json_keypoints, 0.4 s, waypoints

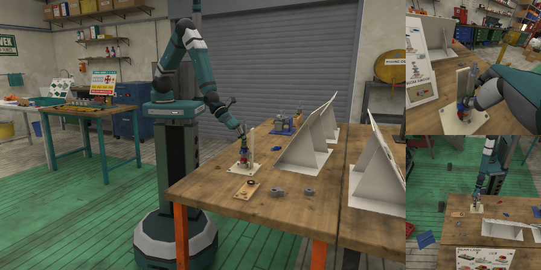R 307 490 144, -22 48 -85, 91 42 0, 9, tips 16 29 124, 16 62 126, 7 45 63. Base. Camera 1447 654 471, -92 -28 -26, -29 96 -2
{"arm": {"points": [333.9, 433.1, 246.2, 294.1, 484.2, 144.1, 320.5, 496.3, 144.0], "thumb": [16.2, 29.5, 124.4], "index": [16.2, 62.1, 125.6], "middle": [6.5, 45.0, 62.8]}, "base": [0.0, 0.0, 0.000]}

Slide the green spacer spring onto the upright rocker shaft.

{"arm": {"points": [333.5, 431.8, 236.4, 298.0, 484.9, 134.3, 316.2, 493.2, 134.3], "thumb": [17.0, 45.2, 119.5], "index": [18.3, 45.9, 120.2], "middle": [6.5, 45.1, 62.9]}, "base": [-0.2, 0.0, 0.000]}
